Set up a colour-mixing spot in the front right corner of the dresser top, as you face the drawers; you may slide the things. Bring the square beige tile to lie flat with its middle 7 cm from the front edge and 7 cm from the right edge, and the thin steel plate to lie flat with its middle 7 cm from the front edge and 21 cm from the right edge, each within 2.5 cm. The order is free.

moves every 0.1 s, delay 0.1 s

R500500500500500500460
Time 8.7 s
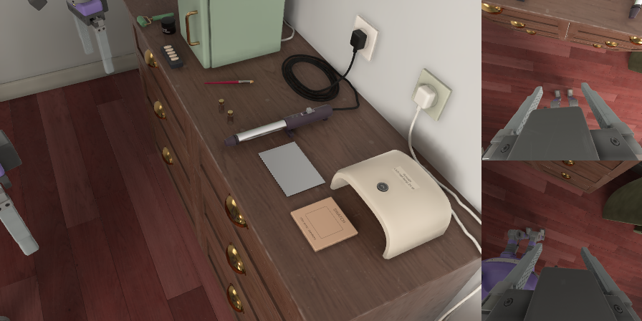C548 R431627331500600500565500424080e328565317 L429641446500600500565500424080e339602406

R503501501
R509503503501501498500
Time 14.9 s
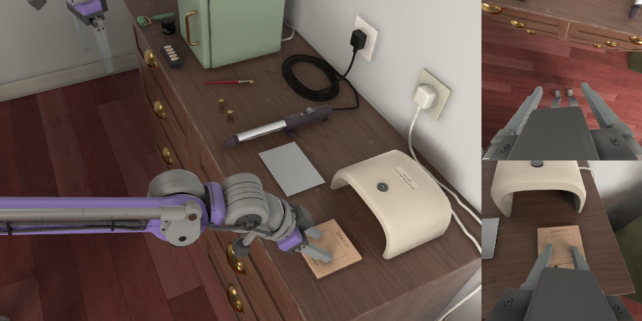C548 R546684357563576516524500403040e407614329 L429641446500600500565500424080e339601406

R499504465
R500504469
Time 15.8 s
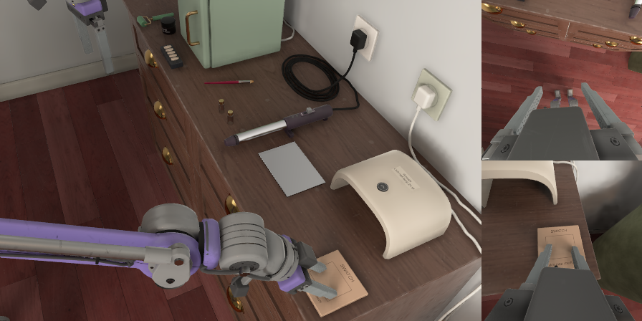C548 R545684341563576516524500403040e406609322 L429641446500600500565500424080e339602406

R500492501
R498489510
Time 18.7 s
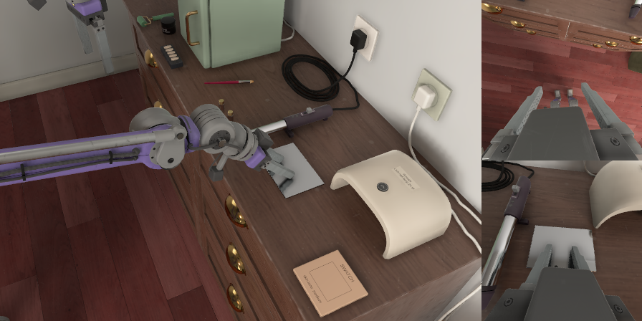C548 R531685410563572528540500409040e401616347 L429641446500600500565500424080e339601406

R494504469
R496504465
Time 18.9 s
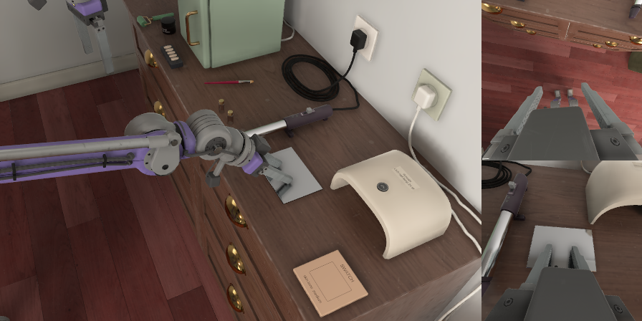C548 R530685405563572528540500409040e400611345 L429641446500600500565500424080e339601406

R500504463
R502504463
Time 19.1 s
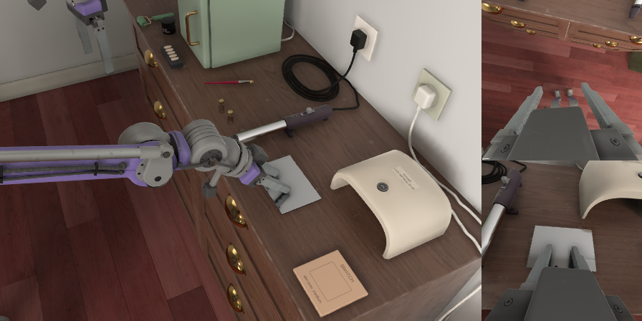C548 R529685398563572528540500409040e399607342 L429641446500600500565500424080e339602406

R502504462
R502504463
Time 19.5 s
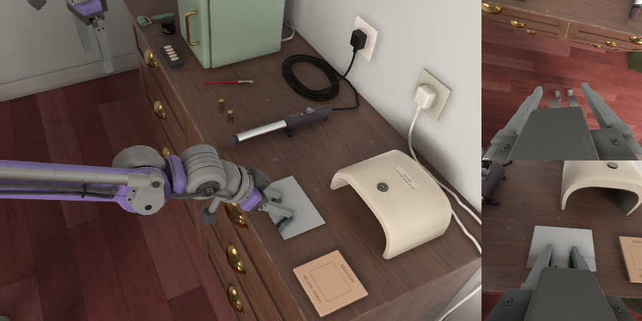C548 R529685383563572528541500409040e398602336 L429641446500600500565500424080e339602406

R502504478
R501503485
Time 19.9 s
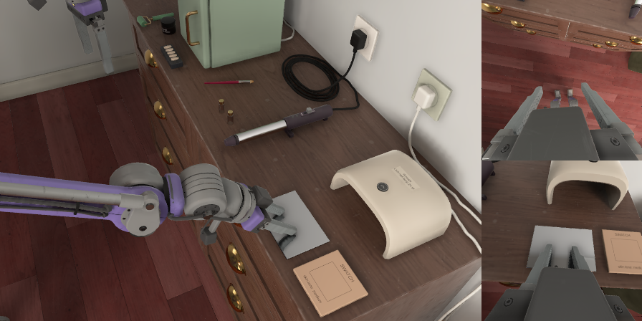C548 R530685374563573528541500409040e398600332 L429641446500600500565500424080e339602406

R501492499
hold
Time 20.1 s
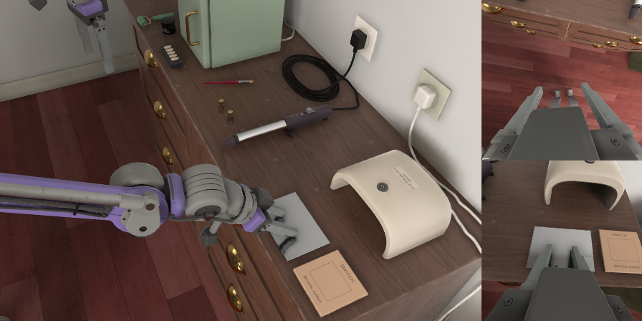C548 R530683373563573528540500409040e397599332 L430641446500600500565500424080e339602406

hold
hold
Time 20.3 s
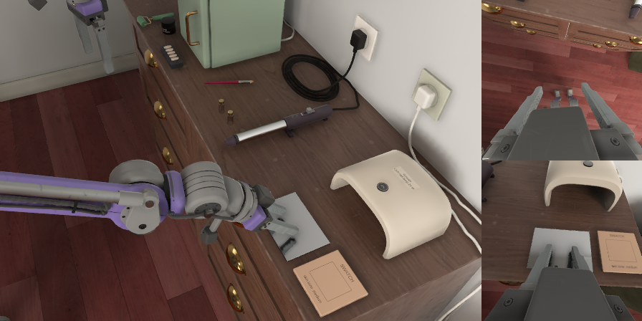C548 R530682373563573527540500409040e397599332 L429641446500600500565500424080e339602406

R497492499500500500540
R493483497
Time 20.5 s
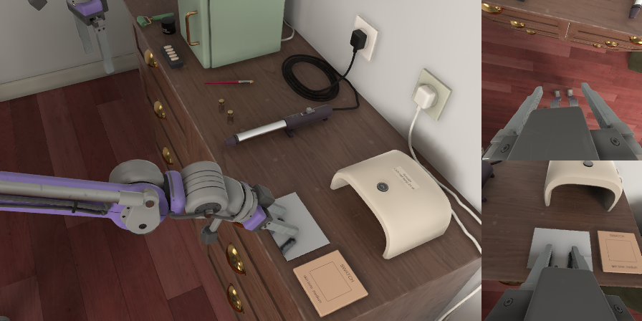C548 R530682373563573527540500409040e397599332 L429641446500600500565500424080e339602406

R485472493
R477464490
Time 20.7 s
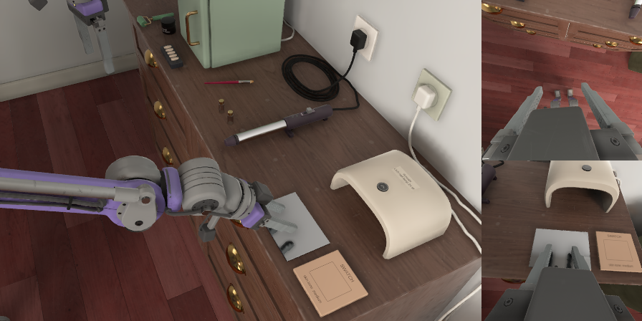C548 R529679372563573527540500409041e395597331 L429641446500600500565500424080e339602406

R470463487
R468468486
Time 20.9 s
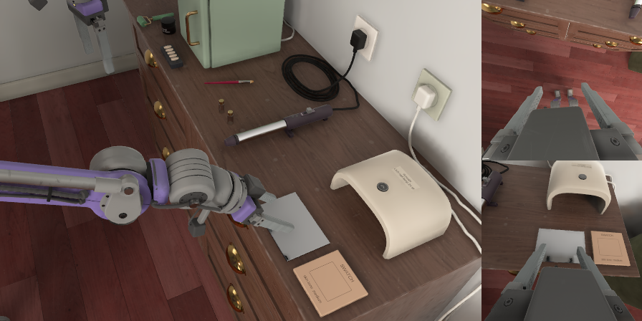C548 R524671370563573527540500409070e390590330 L429641446500600500565500424080e339602406

R473477489
R482486492
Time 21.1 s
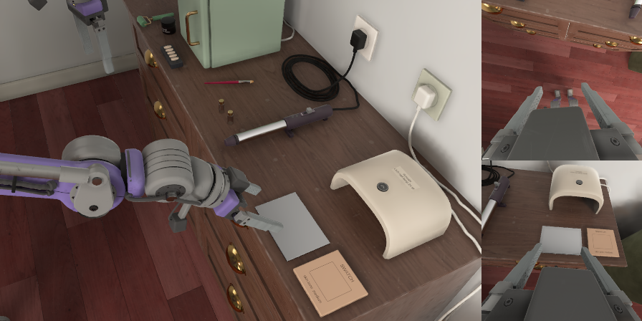C548 R517664367563573527540500409080e382583328 L429641446500600500565500424080e339602407

R491494496
hold
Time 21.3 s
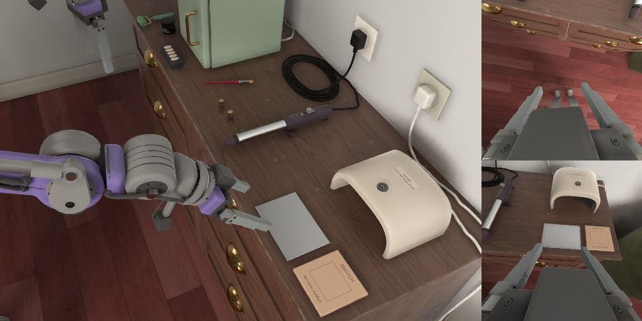C548 R512660365563573527540500408080e377579327 L429641446500600500565500424080e339602406

hold
hold
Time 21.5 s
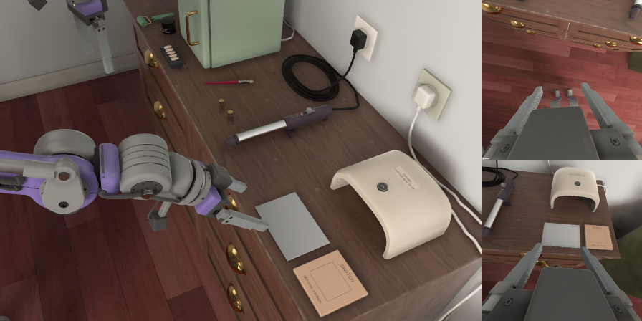C548 R512660365563573527540500409080e377579327 L429641446500600500565500424080e339602406

hold
R500500500
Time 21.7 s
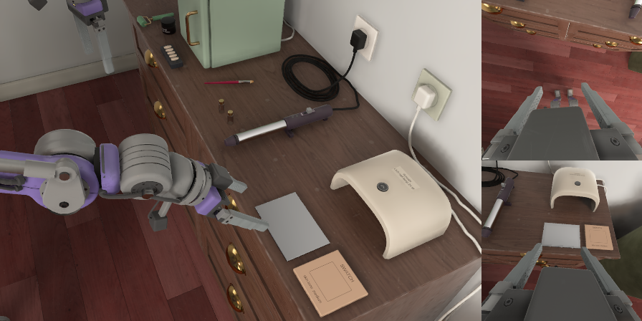C548 R512660365563573527540500409080e377579327 L429641446500600500565500424080e339602406

hold
hold
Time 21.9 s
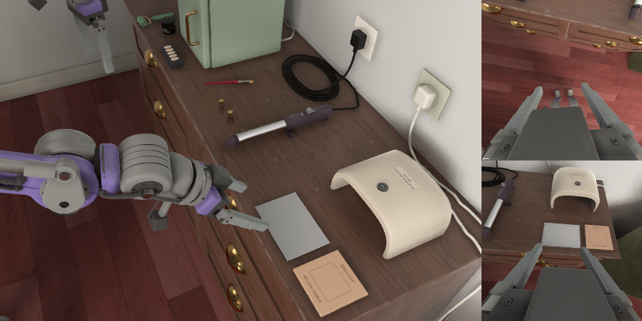C548 R512660365563573527540500409080e377579327 L429641446500600500565500424080e339602406

hold
hold
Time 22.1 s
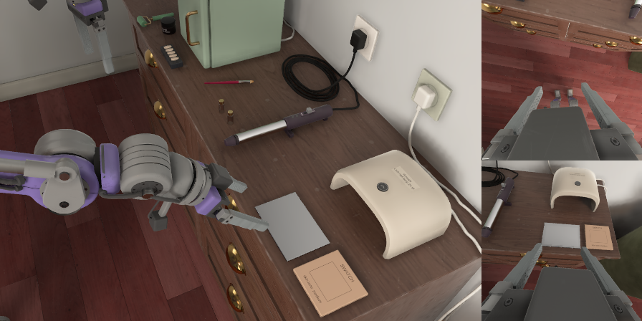C548 R512660365563573527540500409080e377579327 L429641446500600500565500424080e339602406

done
